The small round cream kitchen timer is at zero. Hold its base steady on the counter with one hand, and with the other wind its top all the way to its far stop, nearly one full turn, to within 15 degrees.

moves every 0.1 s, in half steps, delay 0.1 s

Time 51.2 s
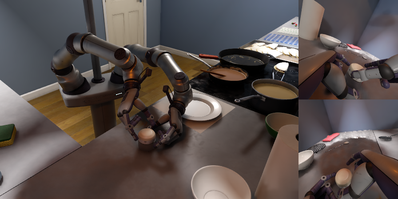C531 R492624406552575459432507427049t516503637i527601638m506536596r489530586 L505635406422547459459511591049t516498637i527399638m505464596r489470587

R460454535t500495500i500503500r500501502 L541470528
R455458540t500495500i500503500 L539466531t500504500i500496500
R450458545 L533462534
R453466542i500502500 L527466531t500503500i500497500
R461474537 L520474527
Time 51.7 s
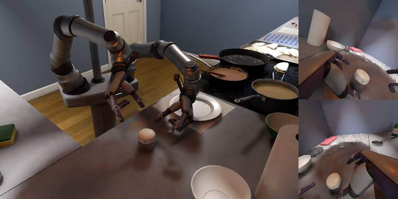C531 R480612417552574459433507426058t516496637i527605638m506536598r489531588 L515626415422547459459511591058t516503637i527395638m506464598r489469588

R472486524 L512484518
R488494511
L502498502
hold
L500500500
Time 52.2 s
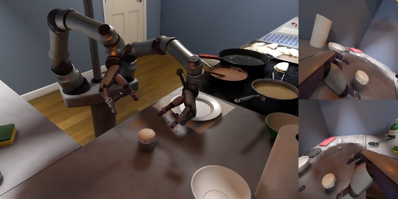C531 R477610421552575459433507427058t516496637i528606638m506536598r489531588 L516624417421547459460511591060t516505637i528394638m505464598r489469588

hold
hold
hold
hold
hold
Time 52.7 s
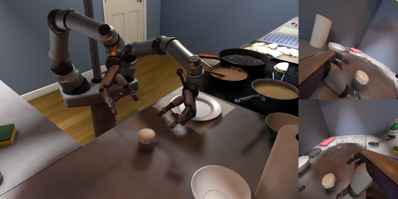C531 R477610420552575459432507427058t516496637i528606638m506536598r489531588 L516624417421547459460511591060t516505637i528394638m506464598r489469588

hold
hold
hold
hold
hold
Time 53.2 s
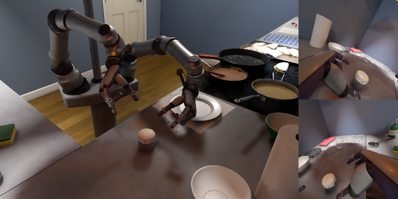C531 R477610420552575459432507427058t516496637i528606638m506536598r489531588 L516624417421547459460511591060t516505637i528394638m506464598r489469588

hold
hold
hold
hold
hold
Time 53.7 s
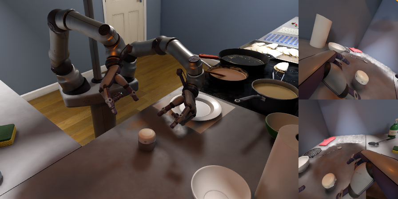C531 R477610420552575459432507427058t516496637i528606638m506536598r489531588 L516624417421547459460511591060t516505637i528394638m506464598r489469588

done
